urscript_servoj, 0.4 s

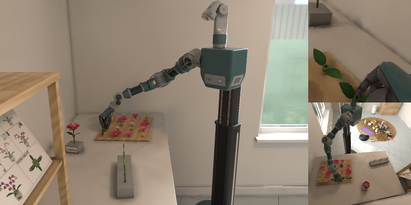R joints -17 58 12 62 86 -35 -12, 390 -638 38, 10 18 -98, 87 -49 0, 0, tips 15 36 124, 16 58 125, 6 44 70, -9 40 62, -21 39 56. Torso joints 817. Base. Camera 1376 856 727, -67 -69 -28, -72 69 0
servoj([-0.2934, 1.0188, 0.2102, 1.0746, 1.4972, -0.6051, -0.2133])
rq_move(255)
set_thumb([0.015, 0.036, 0.124])
set_index([0.016, 0.058, 0.125])
set_middle([0.006, 0.044, 0.070])
set_ring([-0.009, 0.040, 0.062])
set_little([-0.021, 0.039, 0.056])
set_torso([0.817])
set_base([0.000, 0.000, 0.0000])

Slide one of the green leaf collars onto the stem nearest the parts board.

servoj([-0.3393, 1.0415, 0.2398, 1.1150, 1.4945, -0.6105, -0.1749])
set_thumb([0.017, 0.047, 0.121])
set_index([0.017, 0.048, 0.121])
set_middle([0.007, 0.044, 0.065])
set_ring([-0.009, 0.040, 0.057])
set_little([-0.021, 0.040, 0.053])
set_base([0.000, 0.000, -0.0002])
